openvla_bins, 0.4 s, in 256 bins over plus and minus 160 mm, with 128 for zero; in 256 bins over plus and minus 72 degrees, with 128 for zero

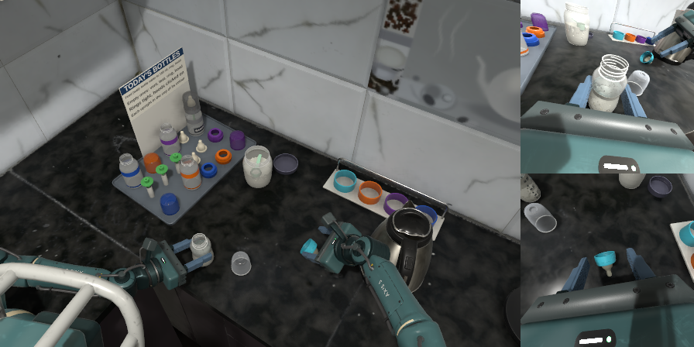R 139 174 1054, -43 4 90, 57 -77 30, 68. L -153 195 1079, 79 -30 54, 59 61 -53, 51. Base. Camera 998, -2 -64 -77

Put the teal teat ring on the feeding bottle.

121 140 154 128 127 127 157 128 128 128 128 128 128 100 128 128 128
